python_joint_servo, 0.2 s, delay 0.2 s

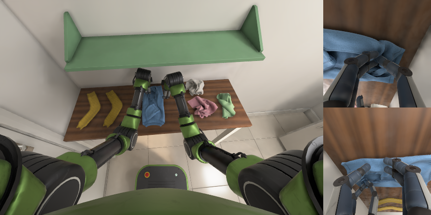R joints -19 21 98 -3 -75 -161, 625 -22 861, 4 18 -98, -100 -5 -5, 29, tips 0 -23 145, 12 22 147, -12 22 147. L joints -13 26 86 -11 -74 -160, 672 100 832, 0 -4 -100, 99 12 0, 0, tips 0 7 144, 12 -5 146, -12 -5 146. Torso joints 540. Base. Camera 103 0 1531, 52 0 -85, 0 -100 0
right.servo_j([-0.325, 0.372, 1.706, -0.060, -1.316, -2.812])
right.gripper.move(0.029)
right.move_thumb(0.000, -0.023, 0.145)
right.move_index(0.012, 0.022, 0.147)
right.move_middle(-0.012, 0.022, 0.147)
left.servo_j([-0.228, 0.462, 1.494, -0.198, -1.285, -2.792])
left.gripper.move(0.000)
left.move_thumb(0.000, 0.007, 0.144)
left.move_index(0.012, -0.005, 0.146)
left.move_middle(-0.012, -0.005, 0.146)
torso.move(0.540)
base.move(0.000, 0.000, 0.000)

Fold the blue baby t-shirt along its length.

right.servo_j([-0.325, 0.396, 1.671, -0.060, -1.304, -2.812])
right.move_thumb(0.000, -0.024, 0.145)
right.move_middle(-0.012, 0.023, 0.146)
left.servo_j([-0.226, 0.463, 1.487, -0.197, -1.278, -2.793])
left.gripper.move(0.033)
left.move_thumb(0.000, 0.025, 0.145)
left.move_index(0.012, -0.024, 0.146)
left.move_middle(-0.012, -0.024, 0.146)
